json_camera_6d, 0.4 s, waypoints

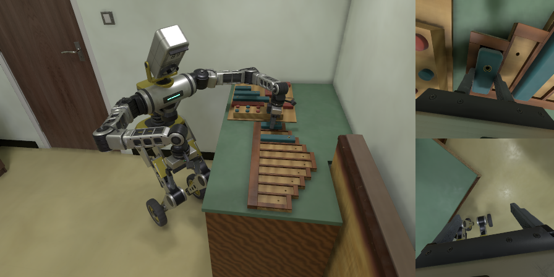R -88 154 1067, 7 80 60, -77 42 -48, 110. L 343 -79 1458, -6 79 61, -16 60 -79, 43. Base. Camera 1652, -7 -80 -60
{"right": {"position": [-0.088, 0.154, 1.067], "rotation": [0.638, 0.424, -0.643, -0.767, 0.425, -0.481], "gripper": 0.110}, "left": {"position": [0.343, -0.079, 1.458], "rotation": [0.984, 0.150, -0.092, -0.164, 0.596, -0.786], "gripper": 0.043}, "base": [0.000, 0.000, 0.000]}

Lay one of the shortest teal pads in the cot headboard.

{"right": {"position": [-0.088, 0.154, 1.067], "rotation": [0.638, 0.424, -0.643, -0.767, 0.425, -0.481], "gripper": 0.110}, "left": {"position": [0.344, -0.074, 1.462], "rotation": [0.981, 0.179, -0.069, -0.164, 0.593, -0.788], "gripper": 0.033}, "base": [0.000, 0.000, 0.000]}
